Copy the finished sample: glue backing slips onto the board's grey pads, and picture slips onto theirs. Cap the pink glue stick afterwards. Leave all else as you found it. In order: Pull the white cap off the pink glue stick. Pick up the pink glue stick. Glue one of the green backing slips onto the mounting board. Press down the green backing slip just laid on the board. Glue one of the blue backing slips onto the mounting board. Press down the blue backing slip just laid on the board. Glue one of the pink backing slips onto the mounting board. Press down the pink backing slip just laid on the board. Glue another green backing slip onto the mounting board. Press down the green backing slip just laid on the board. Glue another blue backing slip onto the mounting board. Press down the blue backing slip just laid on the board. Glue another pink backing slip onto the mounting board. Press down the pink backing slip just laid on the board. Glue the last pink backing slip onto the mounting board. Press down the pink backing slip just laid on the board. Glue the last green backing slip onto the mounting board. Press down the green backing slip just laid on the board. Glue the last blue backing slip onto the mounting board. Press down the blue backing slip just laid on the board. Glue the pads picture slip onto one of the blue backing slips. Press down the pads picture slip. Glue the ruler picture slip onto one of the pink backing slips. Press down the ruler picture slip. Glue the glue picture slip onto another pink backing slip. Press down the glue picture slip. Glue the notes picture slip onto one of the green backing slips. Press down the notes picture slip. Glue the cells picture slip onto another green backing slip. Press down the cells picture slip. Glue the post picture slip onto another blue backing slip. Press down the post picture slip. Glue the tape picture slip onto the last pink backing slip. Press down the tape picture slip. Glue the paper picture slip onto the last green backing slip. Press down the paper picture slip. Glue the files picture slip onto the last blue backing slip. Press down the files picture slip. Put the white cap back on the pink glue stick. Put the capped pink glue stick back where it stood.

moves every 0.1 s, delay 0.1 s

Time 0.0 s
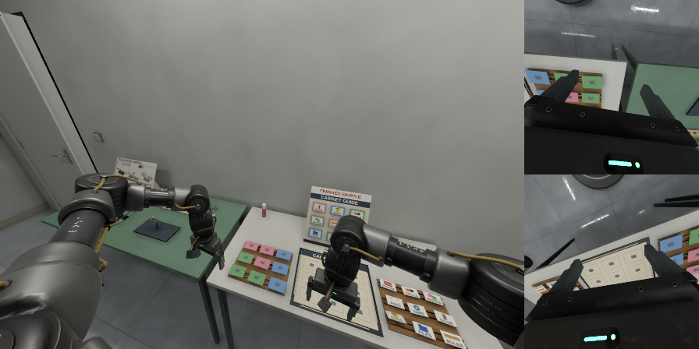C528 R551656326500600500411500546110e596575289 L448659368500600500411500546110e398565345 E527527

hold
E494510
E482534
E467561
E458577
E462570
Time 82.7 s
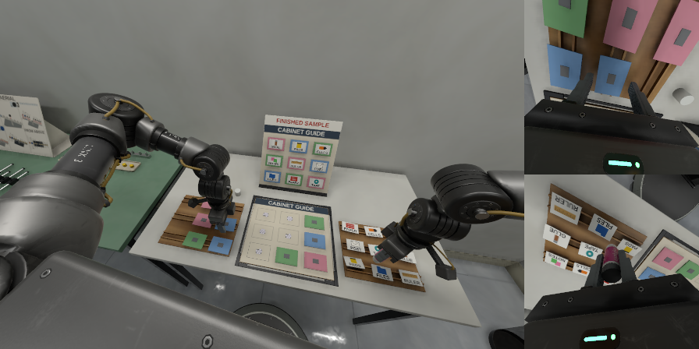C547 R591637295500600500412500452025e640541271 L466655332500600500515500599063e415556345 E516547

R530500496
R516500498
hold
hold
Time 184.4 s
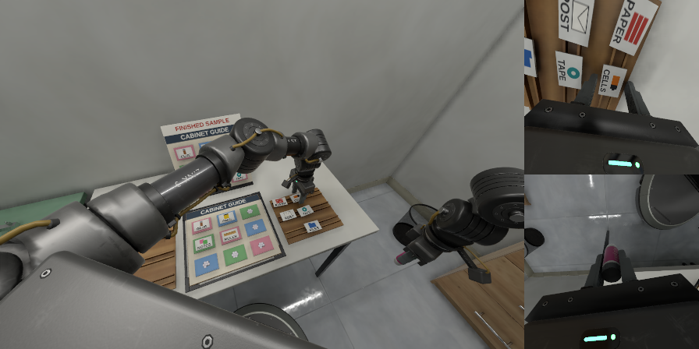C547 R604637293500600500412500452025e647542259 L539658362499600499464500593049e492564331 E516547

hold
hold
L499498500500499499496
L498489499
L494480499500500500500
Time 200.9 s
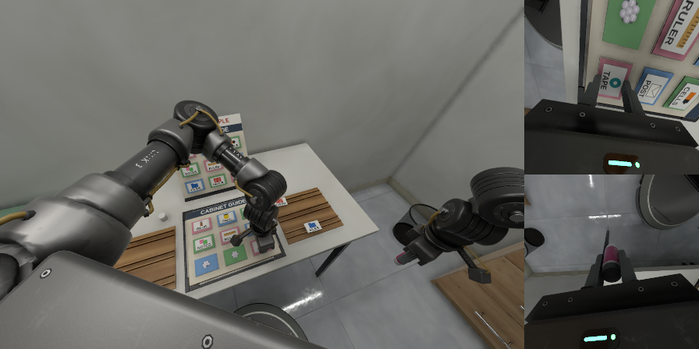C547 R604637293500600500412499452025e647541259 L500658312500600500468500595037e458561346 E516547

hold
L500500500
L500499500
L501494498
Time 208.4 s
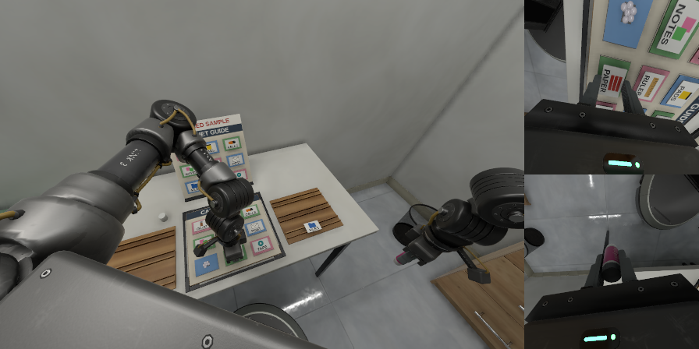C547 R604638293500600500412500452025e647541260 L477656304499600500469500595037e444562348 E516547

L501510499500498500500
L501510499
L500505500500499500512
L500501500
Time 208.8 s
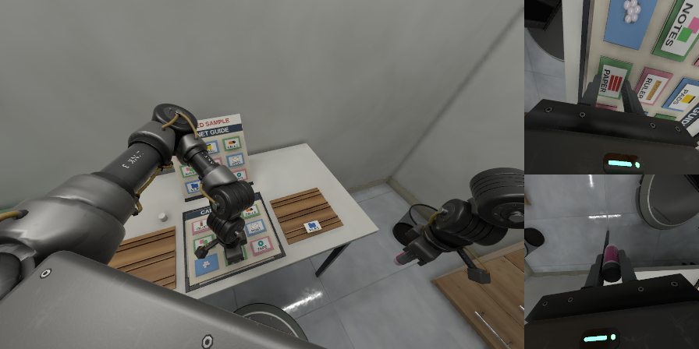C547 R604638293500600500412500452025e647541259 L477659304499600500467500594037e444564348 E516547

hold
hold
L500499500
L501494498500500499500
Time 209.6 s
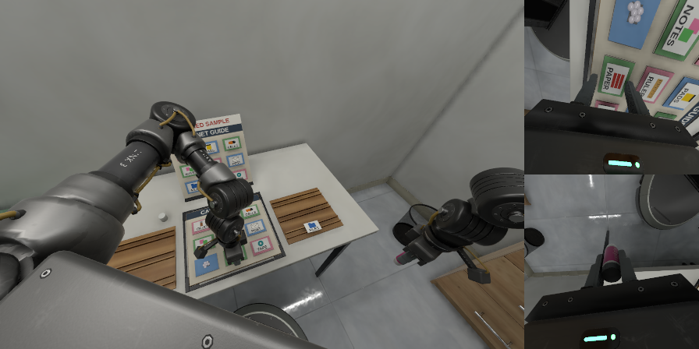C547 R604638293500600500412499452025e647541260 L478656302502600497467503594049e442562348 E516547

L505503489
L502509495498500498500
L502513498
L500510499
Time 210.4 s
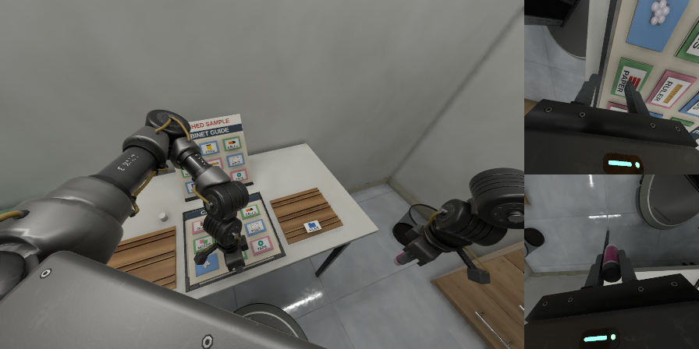C547 R604638293500600500412500452025e647542260 L480658297509599492468511594049e438567348 E516547

L504485501
L514479507499501500500
L527481512
L541489519502501501500e533478500
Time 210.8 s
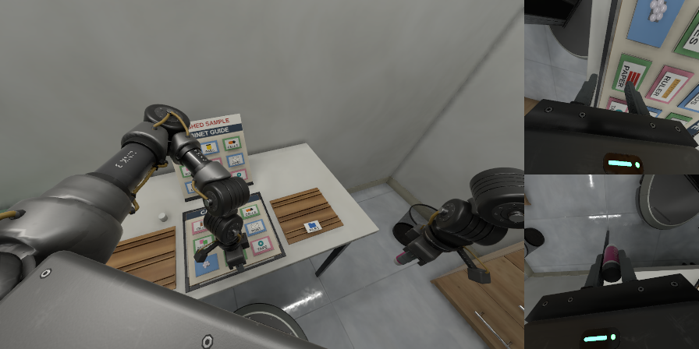C547 R604638293500600500412500452025e647541259 L482653298509599490468512594049e440563348 E516547

L550495523502501502500e538484499
L553499526502501502500e541490495
L554500526502501502500
L554500526502501501500
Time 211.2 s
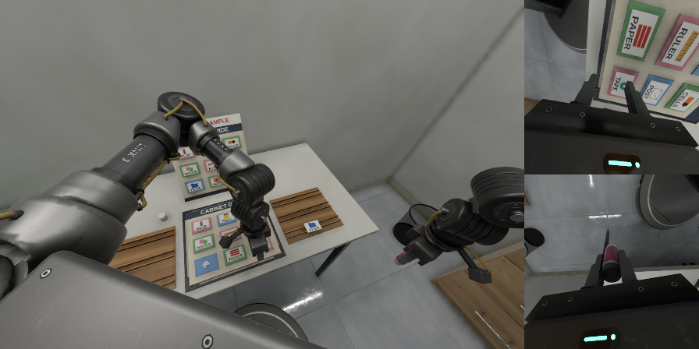C547 R604637293500600500412500452025e647541259 L499650306506599492470509595049e453556347 E516547

L553500525502502502500
L554500526502502502500
L554500526503502502500
L555500526503501501500e546495484
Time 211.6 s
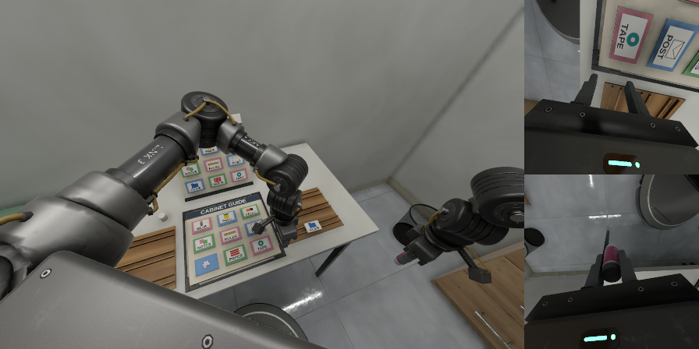C547 R604637293500600500412500452025e647541259 L519650315503600494471506596049e468555344 E516547

L553500525503501501500
L550501524503501501500
L545505522
L533511516
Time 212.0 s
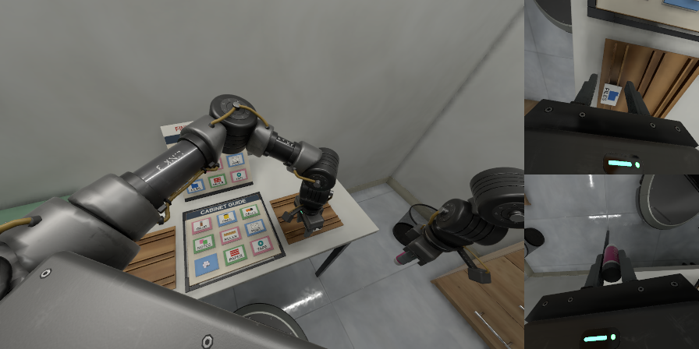C547 R604637293500600500412500452025e647541259 L539651324501600497473503596049e485554336 E516547

L519516509501500500500
L506513503
hold
L499501501501500500500
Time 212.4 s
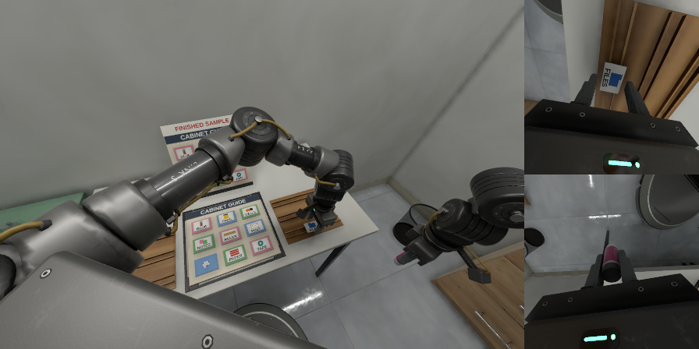C547 R604637293500600500412499452025e647541259 L548655328500600498473502596049e493558331 E516547

hold
hold
L499505501501500500500
L499509501
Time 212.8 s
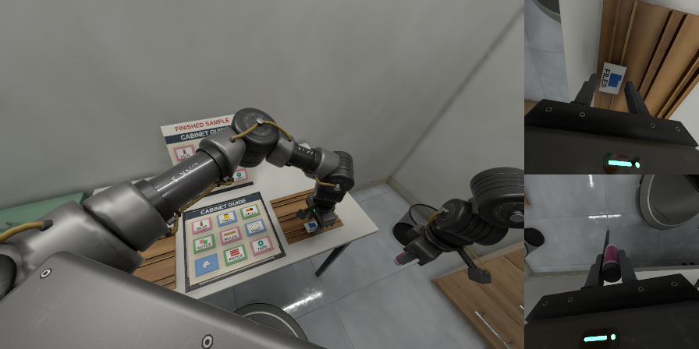C547 R604637293500600500412499452025e647541259 L548656329500600499473501596049e494558331 E516547

L499508501501500500500
hold
L500500500
hold
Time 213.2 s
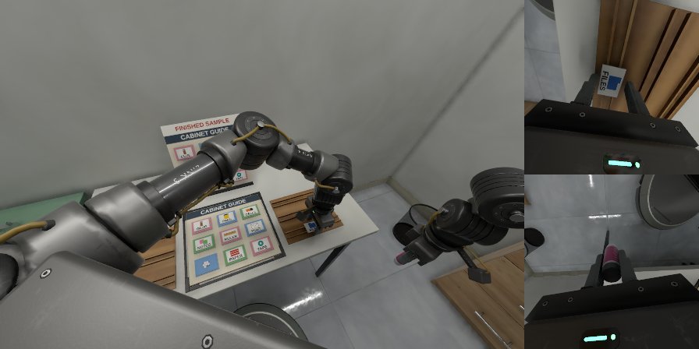C547 R604637293500600500412499452025e647541259 L548658329500600500473500596049e494560330 E516547

hold
L500500500500500500485
hold
hold
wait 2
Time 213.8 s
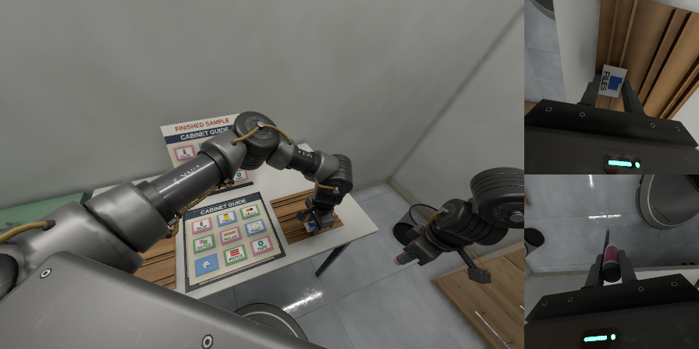C547 R604637293500600500412499452025e647541259 L548658329500600500473500596038e494560330 E516547

hold
L499494500500500500496
L499483500
L492476497500501500500
L480477493e482479513
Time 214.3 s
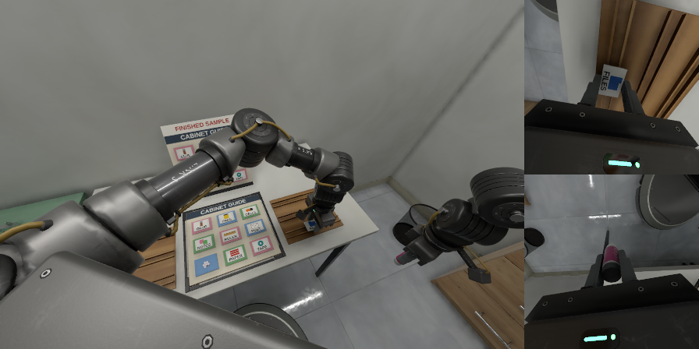C547 R604637293500600500412499452025e647541259 L548654329500600500473500596037e493559331 E516547

L465484488500503500500
L453492485500504500500
L445498482499505501500
L443500480499504501500
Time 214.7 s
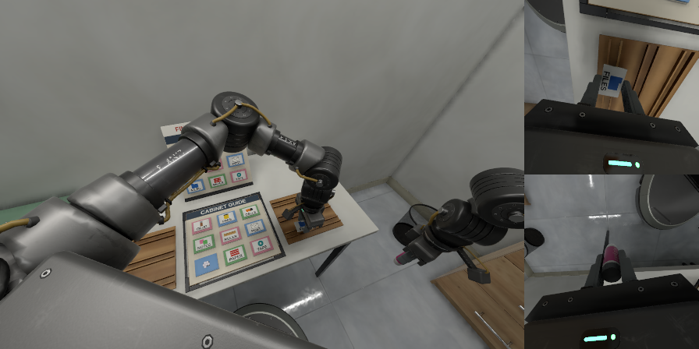C547 R604638293500600500412499452025e647541260 L535649325501600501477499597037e484553337 E516547

L443500480499504501500e460497517
L443500480500504500500e461496514
L444500481500505500500
L444500481500505501500
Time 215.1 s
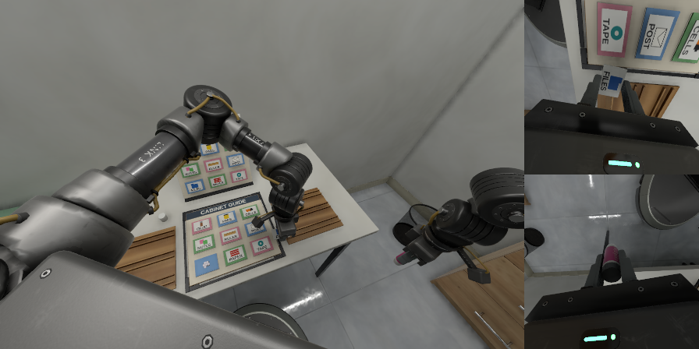C547 R604637293500600500412499452025e647541259 L514649317501600501482500598037e469551343 E516547

L444500481499505501500
L443500480499504501500
L444500480500504500500
L447500481500504500500
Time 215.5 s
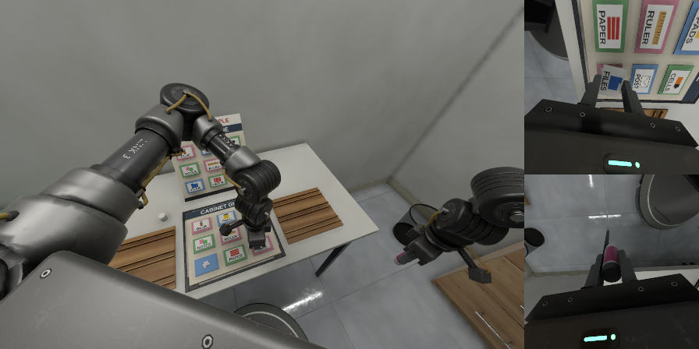C547 R604637293500600500412499452025e647541259 L492649310500600500488500599037e455552347 E516547

L454500484500504501500
L465500488500503501500e480501501
L479500493e490501501
L490500496e494499500
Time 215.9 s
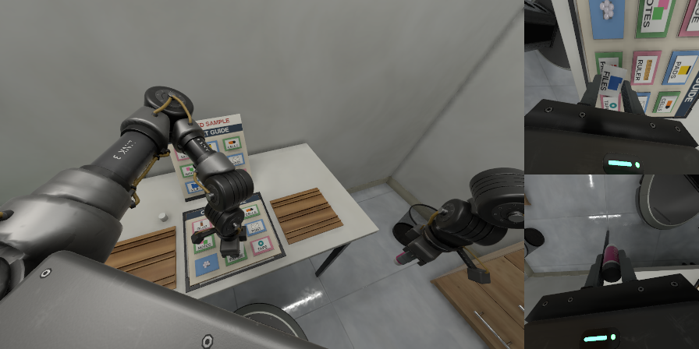C547 R604639293500600500412499452025e647543259 L477650305500600500493500600037e445555348 E516547

Le499501501
Re500499499
hold
L500500500
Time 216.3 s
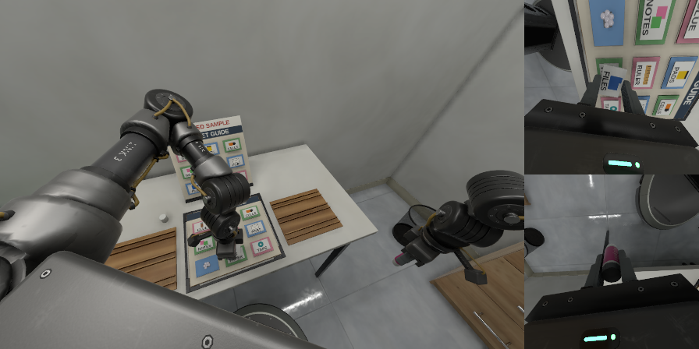C547 R604639293500600500412499452025e647541260 L475650304500600500493500600037e443554348 E516547

hold
B500500501
B500500510
B500500527
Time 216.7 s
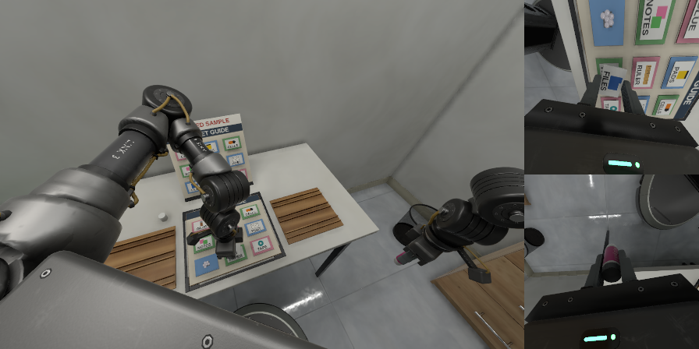C547 R604637293500600500412500452025e647541259 L475649304500600500493500600037e444553348 E516547

R499500501 L499500500 B500500547
B500500560
R497499502 L497500501 B500500563
L498500500 B500500559
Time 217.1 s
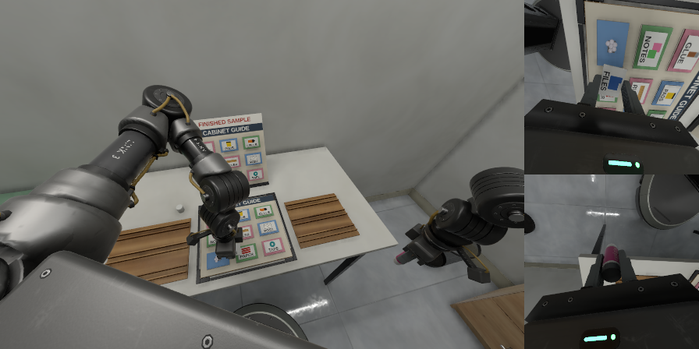C547 R604638293500600500412499452025e648541256 L475649304500600500493500600037e446553349 E516547

B500500546
B500500527
R502500498 L502500499
R502500498 L502500500
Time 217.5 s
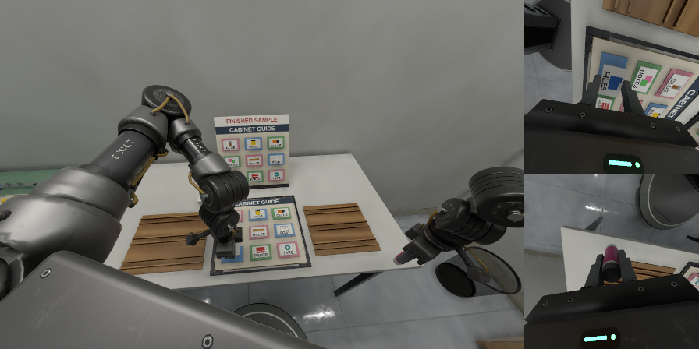C547 R604637293500600499412500452025e647541259 L475649304500600500493500600037e444553348 E516547

hold
hold
hold
L499508500
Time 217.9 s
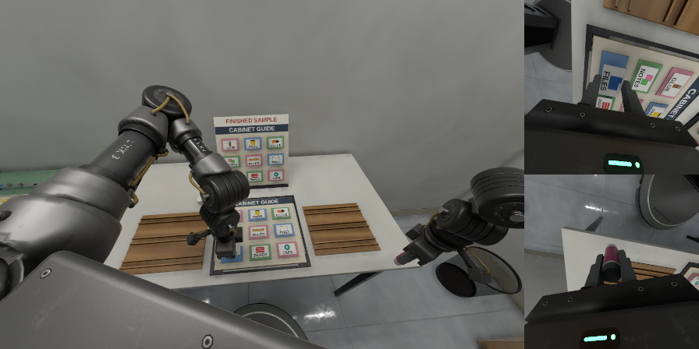C547 R604637293500600500412499452025e647541260 L475649304500600500493500600037e443554348 E516547

L500515500
L500519500
L500517501
L499511500
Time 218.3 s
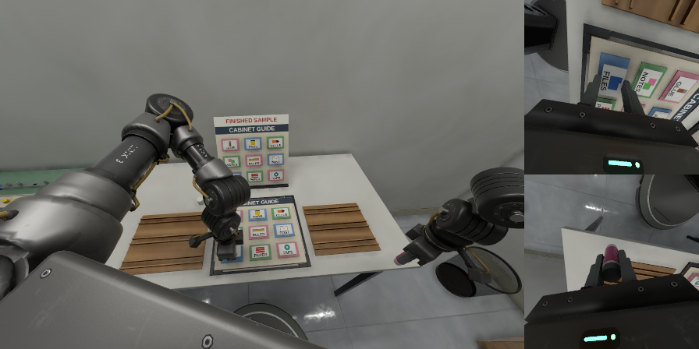C547 R604637293500600500412499452025e647541259 L475654304500600500493500600037e442558348 E516547

hold
hold
hold
L499504499
L498508499499499500500
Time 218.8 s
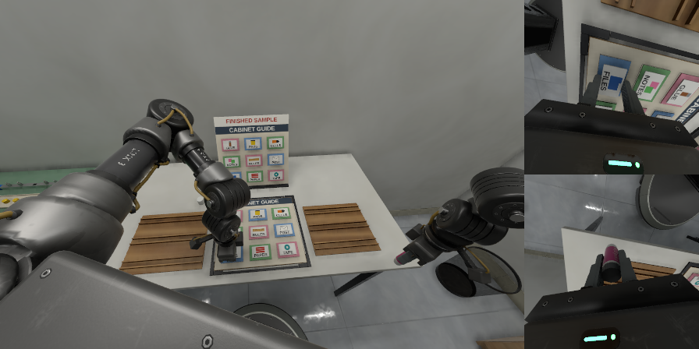C547 R604637293500600500412500452025e647541260 L475656304500600500493500600037e442561348 E516547

L498508499
L499504500500499500512
hold
hold
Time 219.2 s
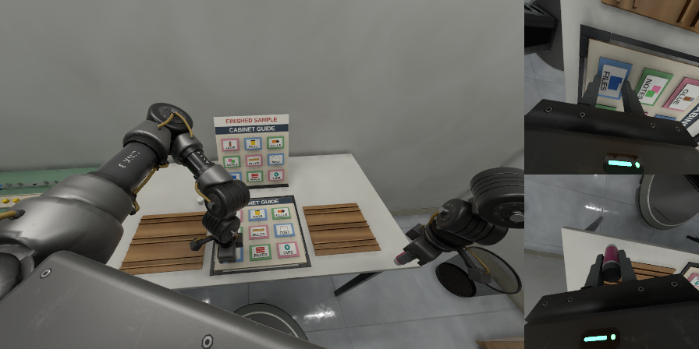C547 R604637293500600500412500452025e647541259 L474659304500600500492500600037e441563348 E516547

hold
L500499499
L500494498499500499500
L501489495498500498500
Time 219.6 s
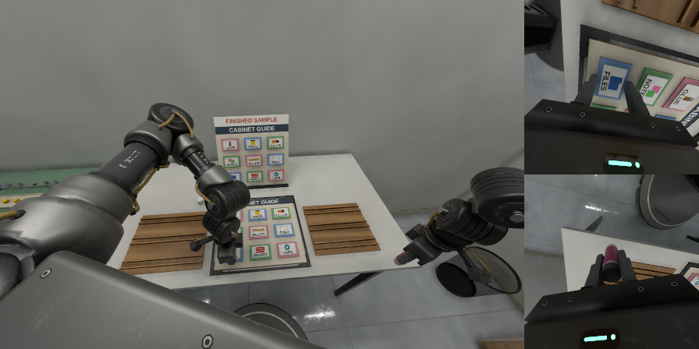C547 R604637293500600500412499452025e647541259 L474659304500600500492500600049e441563348 E516547

L504488487494500496500
L506492479490501495500
L505498480490501495500
L503503487494500497500
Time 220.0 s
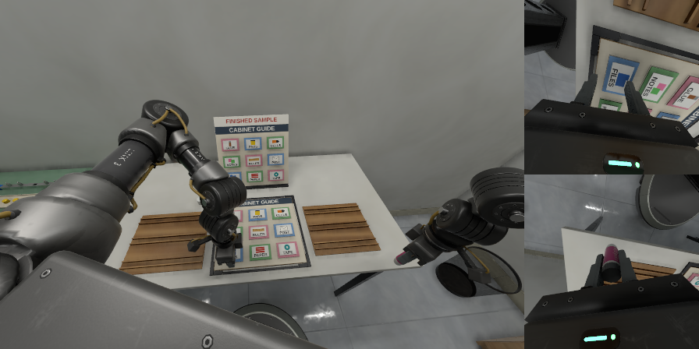C547 R604637293500600500412499452025e647541260 L475655300504600493493507599049e438562348 E516547

L501509494
L501512498
L500510500
L500507500
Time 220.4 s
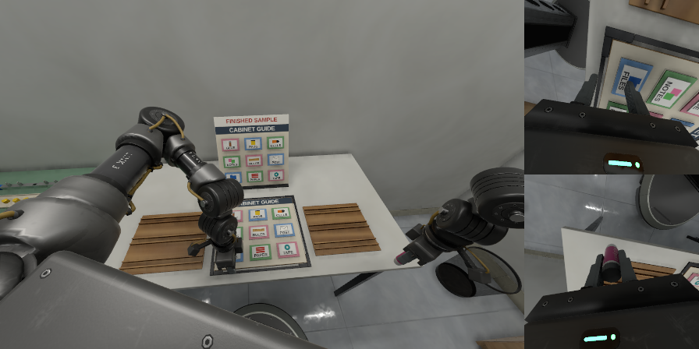C547 R604637293500600500412500452025e647541259 L476657297506599488493512599049e435566348 E516547

hold
hold
L500495500
L499484502
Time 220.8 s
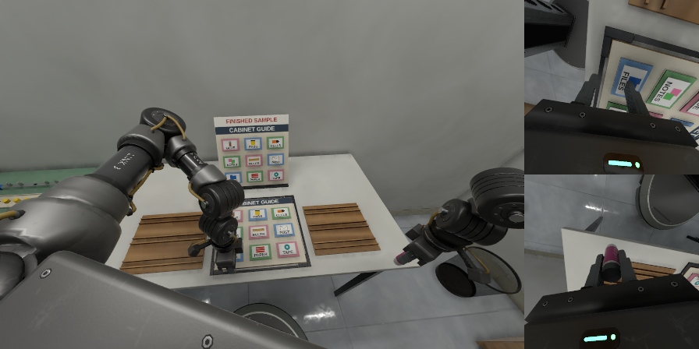C547 R604638293500600500412500452025e647541260 L476657297506599490493511599049e436566348 E516547

L494477510499497499500
L486477520500494499500
L478486532502491498500e446477494
L472494543503488498500
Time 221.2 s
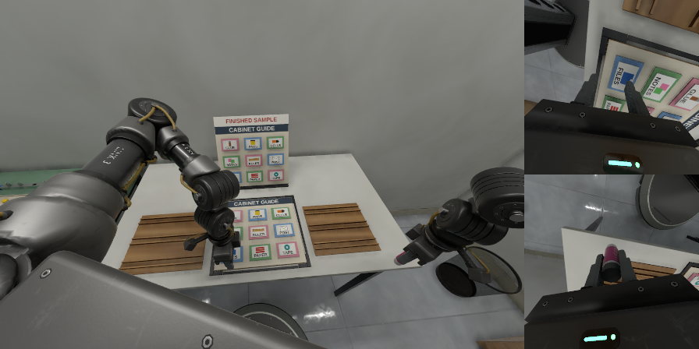C547 R604637293499600500412499452025e647541259 L474651300507599489490512599049e430559348 E516547

L468500549504487498500
L467501550503486498500
L466501551504486498500
L467501550504486498500
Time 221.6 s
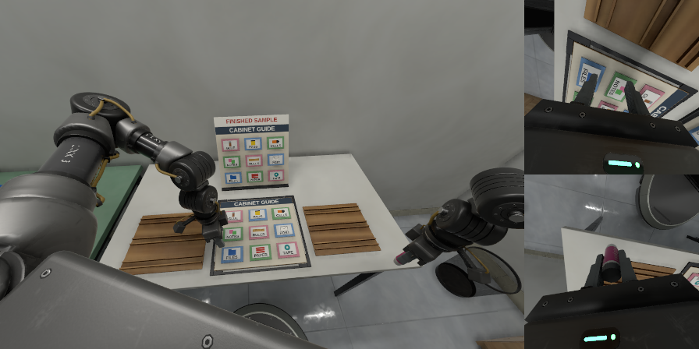C547 R604638293500600500412499452025e647541259 L463650317511599494474508596049e405555342 E516547

L467501550504486498500
L467501551504486497500
L467501551504486498500
L467500551504486498500e474498481
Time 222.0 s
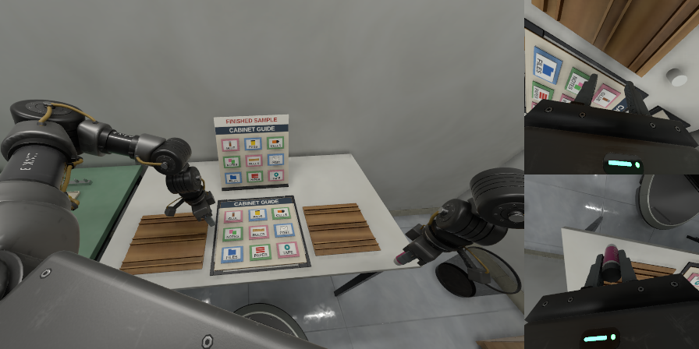C547 R604638293500600500412499452025e647541260 L451650336515599501457505590049e386554333 E516547

L469500548504487498500e481497485
L470501544504488498500e485498488
L477504534503491499500
L484507523502494499500
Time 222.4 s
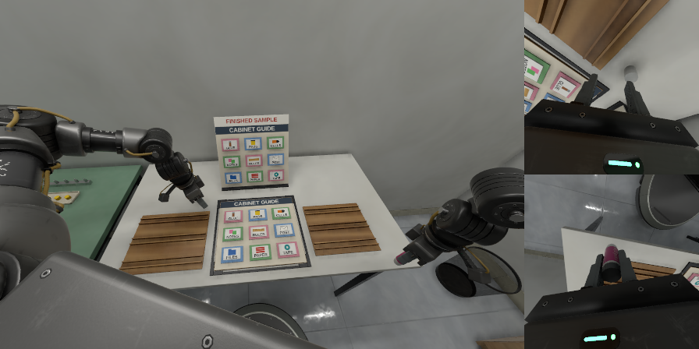C547 R604637293500600500412500452025e647541259 L439650354517598508443503582049e378553327 E516547

L493506511
L497503504501499500500
hold
hold
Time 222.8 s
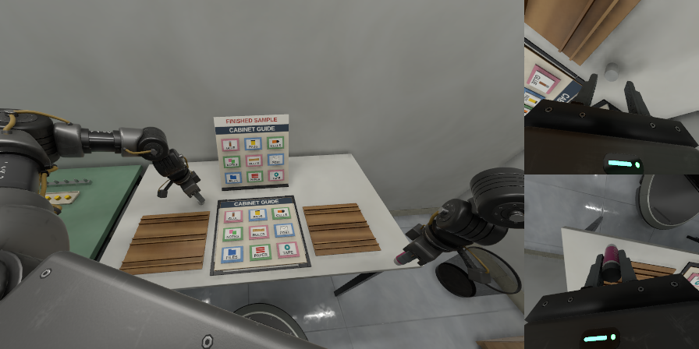C547 R604637293500600500412500452025e647541259 L435652360517598511439502579049e377554326 E516547

hold
hold
L501509499501500500500
L501518498502499500500
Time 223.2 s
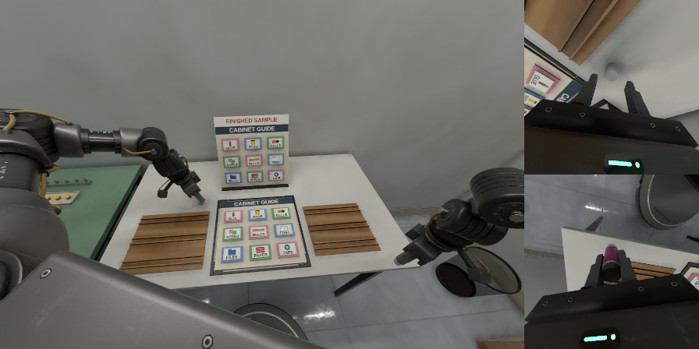C547 R604637293500600500412500452025e647541259 L435652360517598511438502579049e377554326 E516547

L501524498
L500521499
L500513499
hold
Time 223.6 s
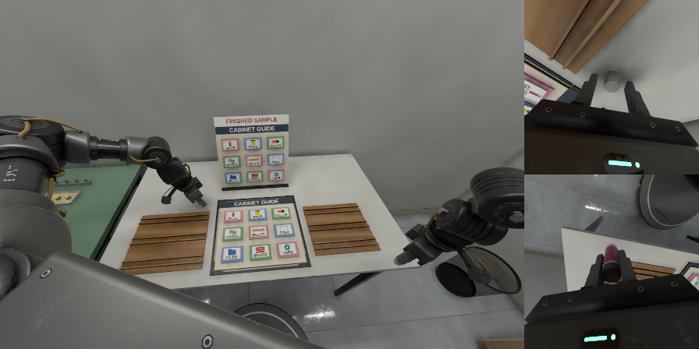C547 R604637293500600500412500452025e647541259 L435660360517598513438500578049e378558326 E516547

hold
hold
hold
L500500500500500500460
L500500500500500500460
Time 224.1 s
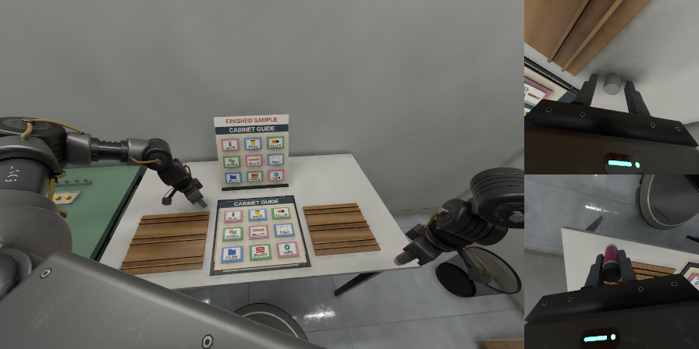C547 R604637293500600500412500452025e647541259 L435661360517598513438500578049e378559326 E516547

L500500500500500500460
L500500500500500500460
L500500500500500500472
hold
